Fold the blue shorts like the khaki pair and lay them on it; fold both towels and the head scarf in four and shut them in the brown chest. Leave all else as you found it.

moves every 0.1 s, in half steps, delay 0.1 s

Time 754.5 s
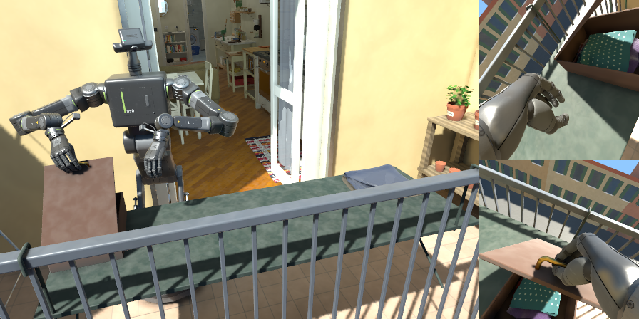C525 R331648560539592494525483405000t516545623i521553625m504547623r487548621l472550609e244622635 L400667578500600500533500594021t515471624i521435625m504436625r488435622l473433609e479634636

R490536520489502499500
R490536520489502499500
R489538517489502499500
R489538517489502499500
R489538517489502499500
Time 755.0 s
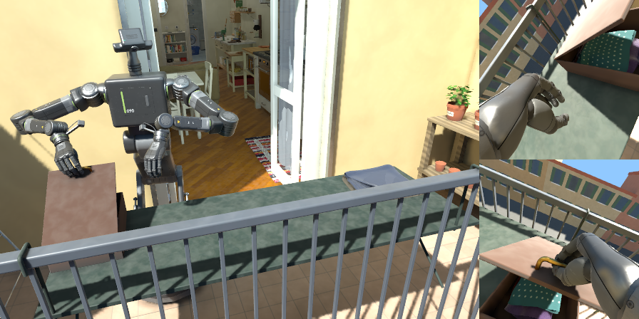C525 R329656566539591485524474407000t516544623i521553625m504547623r487548621l472550609e240623643 L400667578500600500533500594021t515471624i521435625m504436625r488435622l473433609e479634636

R492538516490502497500
R493540514490502497500
R493540514489502499500
R493540514489502499500
R492540512489502499500
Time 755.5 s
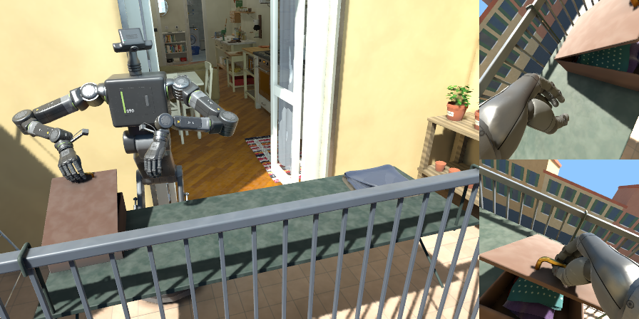C525 R328665570541588476523464410000t516544623i521553625m504547623r487549622l472550609e238626650 L400667578500600500533500594021t515471624i521435625m504436625r488435622l473433609e479634636

R492540512492502498500
R493540510491502500500
R493542510489502499500
R494542508489502499500
R494544508490502497500
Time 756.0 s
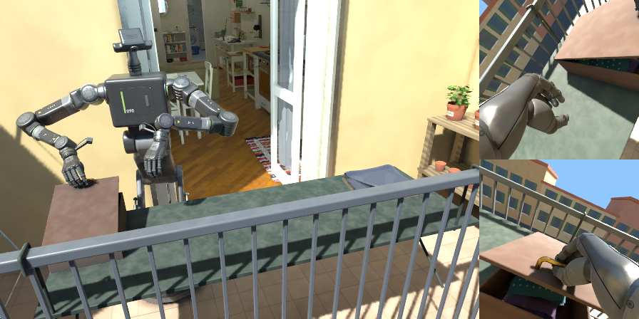C525 R327674574542585467523455413000t516544623i521552625m504547623r487549622l472550609e238632656 L400667578500600500533500594021t515471624i521435625m504436625r488435622l473433609e479634636

R495542506490502497500
R495542506490504497500e515544532
R495536502492504498500e518540527
R496528500494502499500e514530521
R496516498e510518512
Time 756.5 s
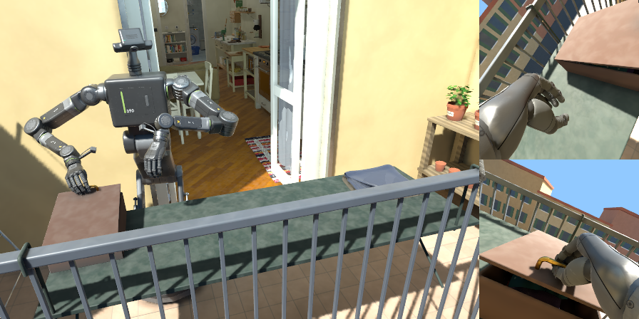C525 R327683575543581460521447418000t515544623i521552625m504547623r487550622l472550609e241641664 L400666578500600500533500594021t515471624i521435625m504436625r488435622l473433609e479634636

Re504506502
hold
hold
hold
R496502496
R496506496
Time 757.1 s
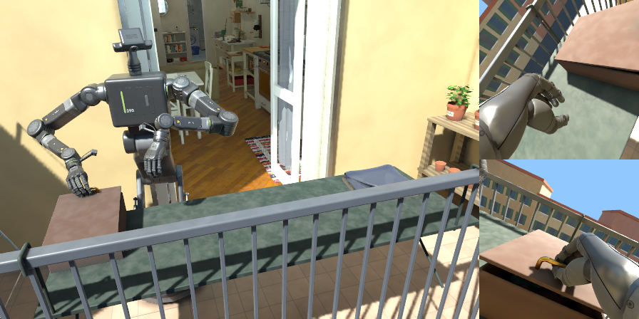C525 R327684576543580459522446418000t515544623i521552625m504547623r487550622l472550609e242642664 L400667578500600500533500594021t515471624i521435625m504436625r488435622l473433609e479634636

R495510497
R496512498500502500500
R496512498
R496512498
R496510498
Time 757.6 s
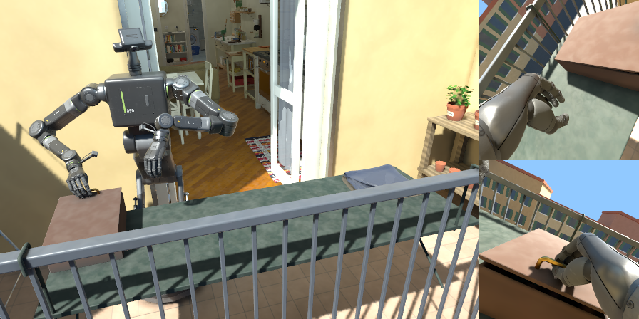C525 R327687576543580458522446419000t515544623i521552625m504547623r487550622l472550609e243644666 L400667578500600500533500594021t515471624i521435625m504436625r488435622l473433609e479634636

R496510498501502498500
R496512498
R496512498500502500500
R496512498
R496512498
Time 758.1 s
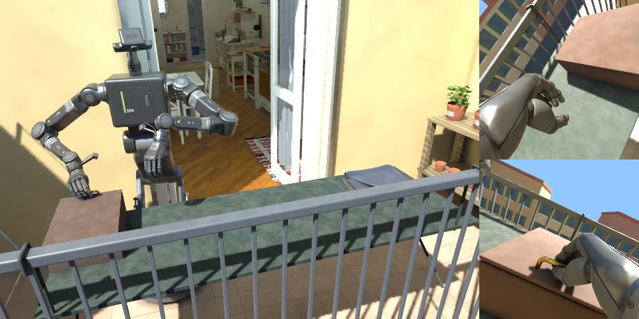C525 R326689576543579457522445420000t515543623i521552625m504547622r487551622l472550609e244647668 L400667578500600500533500594021t515471624i521435625m504436625r488435622l473433609e479634636

R495512497501502498500
R496510498
R496514498
R498494499503500499500
Rt502518492r501495498
